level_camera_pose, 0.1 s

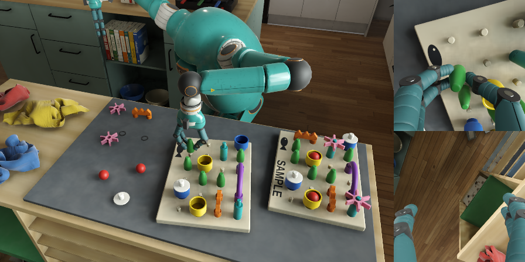R -447 603 1441, 0 100 -1, 28 -1 -96, 126, tips 0 -75 146, 12 74 147, -12 74 147. L -30 730 785, -2 100 2, 92 3 -40, 15, tips 0 16 144, 12 -16 146, -12 -17 146. Base. Camera 1661, -1 65 76, 100 2 0
R388651610500600499528499404126t500500500i500500500m500500500 L492683446498600502592503460015t500500500i500500500m500500500 B500500500

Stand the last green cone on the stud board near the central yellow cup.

L492683446496600503591505460001t500476488i500521492m500523490
